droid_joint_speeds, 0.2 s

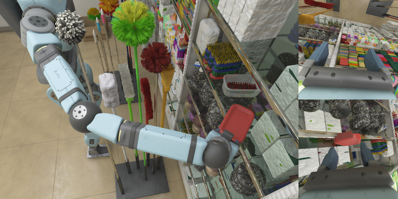R joints 67 66 -55 44 119 -74 -72, 675 -769 1311, 57 48 -67, -65 76 0, 59. L joints 124 3 -88 76 122 -101 77, 504 -85 1627, 0 0 -100, 0 100 0, 94. Torso joints 560. Camera 366 -1038 1973, 10 59 -80, 99 -17 0

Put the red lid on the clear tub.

[0.00, -0.07, 0.00, -0.11, -0.03, -0.03, -0.07, 0.37, 0.00, 0.00, 0.00, -0.01, 0.00, 0.00, -0.01, 0.00, -0.001]
